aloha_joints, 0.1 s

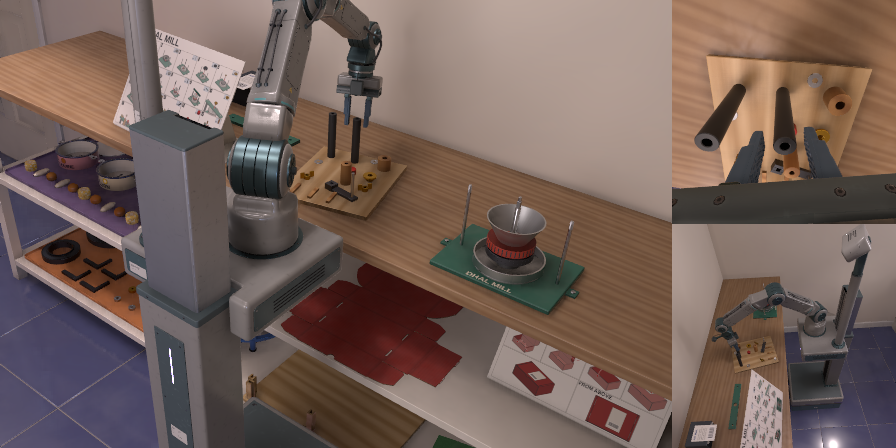R joints -27 44 -18 82 11 67 -15, 595 145 133, -17 -8 -98, 38 -92 1, 40. Torso joints 592. Base. Camera -875 -844 929, 69 49 -53, 60 -80 4
[-0.476, 0.760, -0.318, 1.429, 0.194, 1.168, -0.263, 0.36, 0.592, 0.000, 0.000, 0.000]

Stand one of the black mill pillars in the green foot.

[-0.475, 0.769, -0.316, 1.442, 0.198, 1.145, -0.264, 0.36, 0.592, 0.000, 0.000, 0.000]
